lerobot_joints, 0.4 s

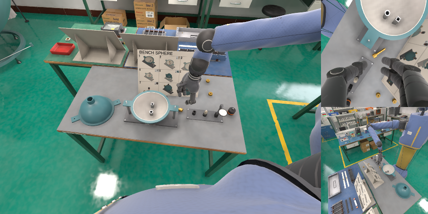R joints 90 55 -110 121 -65 -13 142, 629 -284 168, 9 9 -99, 98 17 11, 36, tips 0 -30 177, 15 28 178, -15 28 178. Torso joints 864. Head -13 55. Camera 127 -25 868, 55 -13 -82, -23 -97 0
{"j1.pos": 90.4, "j2.pos": 55.5, "j3.pos": -110.4, "j4.pos": 121.0, "j5.pos": -65.5, "j6.pos": -12.8, "j7.pos": 142.4, "grip.pos": 23, "thumb_x.pos": 0.0, "thumb_y.pos": -29.8, "thumb_z.pos": 177.1, "index_x.pos": 15.2, "index_y.pos": 28.3, "index_z.pos": 178.3, "middle_x.pos": -15.2, "middle_y.pos": 28.5, "middle_z.pos": 177.9, "t1.pos": 863.7, "pan.pos": -13.3, "tilt.pos": 55.1}

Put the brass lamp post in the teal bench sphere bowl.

{"j1.pos": 85.4, "j2.pos": 58.7, "j3.pos": -110.5, "j4.pos": 119.6, "j5.pos": -57.1, "j6.pos": -16.8, "j7.pos": 152.4, "grip.pos": 23, "thumb_x.pos": 0.0, "thumb_y.pos": -29.9, "thumb_z.pos": 177.1, "index_x.pos": 15.2, "index_y.pos": 28.2, "index_z.pos": 178.2, "middle_x.pos": -15.2, "middle_y.pos": 29.0, "middle_z.pos": 178.1, "t1.pos": 865.0, "pan.pos": -13.3, "tilt.pos": 55.1}
